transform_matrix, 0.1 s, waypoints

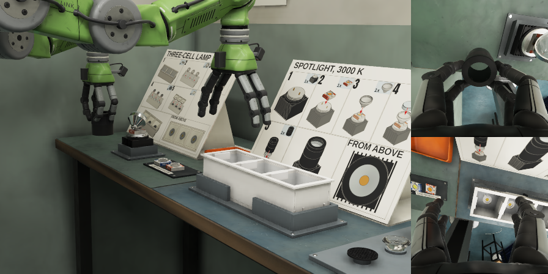R 503 -158 161, 4 3 -100, 17 -98 -3, 126, tips 18 -74 147, 18 74 147, -18 74 147, -18 -74 147. L 443 345 92, -1 -1 -100, 3 -100 1, 50, tips 19 32 146, 18 -34 146, -18 -19 145, -18 18 145. Camera -249 -1058 346, 59 78 -20, 80 -60 1
right matrix: 0.984 0.172 0.036 0.503 0.171 -0.985 0.032 -0.158 0.041 -0.025 -0.999 0.161; gripper: 0.126; thumb: 0.018 -0.074 0.147; index: 0.018 0.074 0.147; middle: -0.018 0.074 0.147; ring: -0.018 -0.074 0.147
left matrix: 1.000 0.028 -0.005 0.443 0.028 -1.000 -0.009 0.345 -0.006 0.008 -1.000 0.092; gripper: 0.050; thumb: 0.019 0.032 0.146; index: 0.018 -0.034 0.146; middle: -0.018 -0.019 0.145; ring: -0.018 0.018 0.145

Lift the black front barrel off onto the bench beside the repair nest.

right matrix: 0.984 0.172 0.037 0.502 0.171 -0.985 0.034 -0.159 0.042 -0.027 -0.999 0.161
left matrix: 0.999 -0.051 -0.002 0.441 -0.051 -0.999 -0.002 0.350 -0.001 0.002 -1.000 0.048; gripper: 0.034; thumb: 0.018 -0.008 0.128; index: 0.023 0.020 0.114; middle: -0.013 0.013 0.128; ring: -0.012 -0.011 0.130
